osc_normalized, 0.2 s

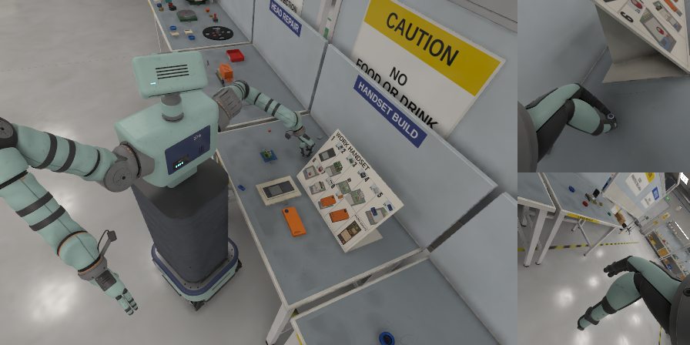R 307 -412 209, 0 0 -100, 100 0 0, 81, tips 13 -10 103, 18 89 104, 3 90 105. L 251 576 24, 14 -12 -98, -90 -44 -8, 4, tips 14 -26 105, 14 -49 106, 5 -37 58. Base. Camera 706 -397 1041, -40 52 -75, 74 67 8

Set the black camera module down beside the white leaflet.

[0.000, 0.000, 0.000, 0.000, 0.000, 0.000, -1.00, 0.000, 0.000, 0.000, 0.000, 0.000, 0.000, 0.000, 0.000, 0.000, -0.005, 0.014, -0.010, -0.275, -0.106, 0.073, 1.00, 0.000, 0.000, 0.000, 0.000, 0.000, 0.000, 0.000, 0.000, 0.000, 0.000, 0.000, 0.000]
